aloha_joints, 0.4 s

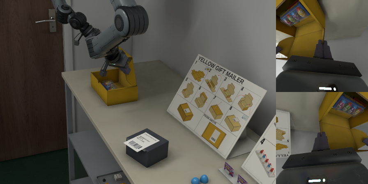R joints 14 51 -108 113 52 -32 25, 227 -141 178, 62 32 -72, -55 83 -10, 2. L joints -7 50 -81 114 41 -28 17, 226 134 177, 61 -32 -72, 55 83 10, 5. Torso joints 744. Base. Camera -409 -1643 863, 38 82 -44, 91 -40 4
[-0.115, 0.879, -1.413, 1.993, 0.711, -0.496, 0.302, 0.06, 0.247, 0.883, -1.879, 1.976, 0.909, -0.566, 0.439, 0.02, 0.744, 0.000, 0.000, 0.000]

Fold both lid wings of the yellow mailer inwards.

[-0.227, 0.691, -1.376, 1.931, 0.985, -0.533, 0.268, 0.00, 0.103, 0.716, -1.800, 1.914, 1.193, -0.659, 0.402, 0.00, 0.744, 0.000, 0.000, 0.000]
